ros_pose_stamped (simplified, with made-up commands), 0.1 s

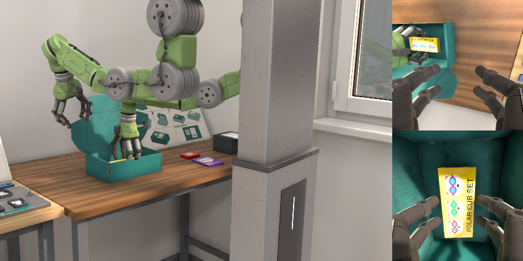R 549 -27 855, 13 -2 -99, -98 12 -13, 55, tips 18 -35 146, 18 36 146, -18 36 147, -18 -35 147. L 575 171 1027, 10 -29 -95, 15 95 -28, 51, tips 18 34 146, 18 -34 146, -18 -34 147, -18 34 147. Base. Camera -735 1075 1324, 63 -75 -21, -76 -65 2
right_pose: {position: {x: 0.5486, y: -0.0270, z: 0.8549}, orientation: {x: -0.662, y: 0.747, z: -0.048, w: 0.042}}
right_gripper: {position: 0.0552}
right_thumb: {thumb_x: 0.0184, thumb_y: -0.0353, thumb_z: 0.1463}
right_index: {index_x: 0.0184, index_y: 0.0359, index_z: 0.1465}
right_middle: {middle_x: -0.0184, middle_y: 0.0358, middle_z: 0.1465}
right_ring: {ring_x: -0.0184, ring_y: -0.0353, ring_z: 0.1467}
left_pose: {position: {x: 0.5746, y: 0.1707, z: 1.0267}, orientation: {x: 0.068, y: 0.985, z: -0.144, w: 0.060}}
left_gripper: {position: 0.0513}
left_thumb: {thumb_x: 0.0182, thumb_y: 0.0335, thumb_z: 0.1465}
left_index: {index_x: 0.0184, index_y: -0.0338, index_z: 0.1464}
left_middle: {middle_x: -0.0184, middle_y: -0.0338, middle_z: 0.1467}
left_ring: {ring_x: -0.0184, ring_y: 0.0339, ring_z: 0.1466}
base: {forward: 0.0000, left: 0.0000, turn_left: 0.000}

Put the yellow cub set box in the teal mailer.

right_pose: {position: {x: 0.5362, y: -0.0484, z: 0.9023}, orientation: {x: -0.662, y: 0.747, z: -0.048, w: 0.040}}
right_gripper: {position: 0.0766}
right_thumb: {thumb_x: 0.0184, thumb_y: -0.0483, thumb_z: 0.1463}
right_index: {index_x: 0.0184, index_y: 0.0489, index_z: 0.1465}
right_middle: {middle_x: -0.0184, middle_y: 0.0488, middle_z: 0.1465}
right_ring: {ring_x: -0.0184, ring_y: -0.0493, ring_z: 0.1467}
left_pose: {position: {x: 0.5742, y: 0.1706, z: 1.0269}, orientation: {x: 0.068, y: 0.985, z: -0.144, w: 0.060}}
left_gripper: {position: 0.0517}
left_thumb: {thumb_x: 0.0182, thumb_y: 0.0337, thumb_z: 0.1465}
left_index: {index_x: 0.0184, index_y: -0.0341, index_z: 0.1464}
left_middle: {middle_x: -0.0184, middle_y: -0.0340, middle_z: 0.1466}
left_ring: {ring_x: -0.0184, ring_y: 0.0339, ring_z: 0.1464}
base: {forward: 0.0002, left: 0.0000, turn_left: 0.000}
